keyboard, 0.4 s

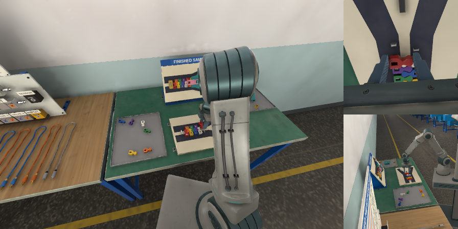R 191 605 457, -1 100 -1, 20 0 -98, 43. Base. Head 12 49. Camera 668, 0 75 66, 100 0 0

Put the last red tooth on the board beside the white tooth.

> a2 f15 x10
